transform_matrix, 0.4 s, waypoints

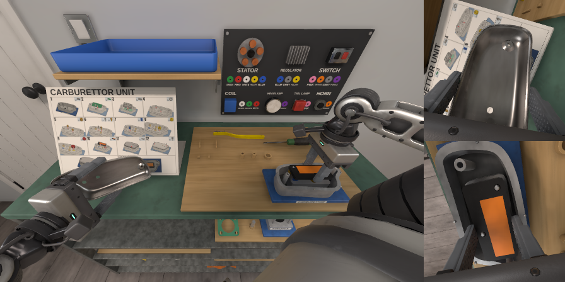R 192 -455 93, 0 0 -100, 84 -54 0, 47. L 446 45 135, 71 -68 -20, -25 3 -97, 89. Base. Head -33 40. Camera 111 -46 449, 64 -42 -64, -54 -84 0
right matrix: 0.535 0.845 0.001 0.192 0.845 -0.535 -0.004 -0.455 -0.003 0.003 -1.000 0.093; gripper: 0.047
left matrix: -0.660 -0.252 0.707 0.446 -0.735 0.027 -0.677 0.045 0.152 -0.967 -0.203 0.135; gripper: 0.089
base: 0.000 0.000 0.000
head: -0.575 0.698

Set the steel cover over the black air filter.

right matrix: 0.548 0.837 -0.002 0.192 0.837 -0.548 0.002 -0.455 0.000 -0.003 -1.000 0.093; gripper: 0.087
left matrix: -0.661 -0.251 0.707 0.446 -0.735 0.026 -0.677 0.045 0.151 -0.968 -0.202 0.135; gripper: 0.079
